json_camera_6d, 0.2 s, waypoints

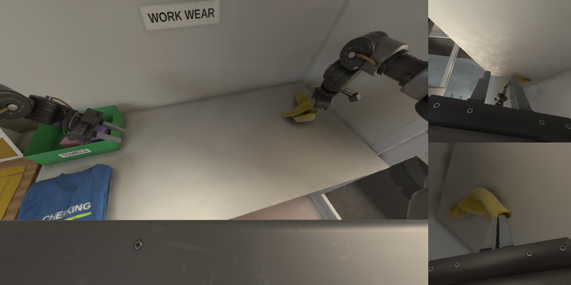R 477 -165 668, 26 31 92, -39 90 -19, 2. L -361 -28 545, 79 34 51, 0 -83 56, 34. Base. Head 0 56. Camera 668, 0 -56 -83
{"right": {"position": [0.477, -0.165, 0.668], "rotation": [0.883, 0.312, -0.351, -0.394, 0.899, -0.193], "gripper": 0.002}, "left": {"position": [-0.361, -0.028, 0.545], "rotation": [-0.613, 0.440, 0.656, 0.000, -0.830, 0.557], "gripper": 0.034}, "base": [0.000, 0.000, 0.000], "head": [-0.001, 0.977]}

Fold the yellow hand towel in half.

{"right": {"position": [0.445, -0.172, 0.635], "rotation": [0.904, 0.268, -0.334, -0.357, 0.902, -0.243], "gripper": 0.000}, "left": {"position": [-0.360, -0.027, 0.545], "rotation": [-0.614, 0.441, 0.655, 0.000, -0.830, 0.558], "gripper": 0.034}, "base": [0.000, 0.000, 0.000], "head": [0.000, 0.976]}
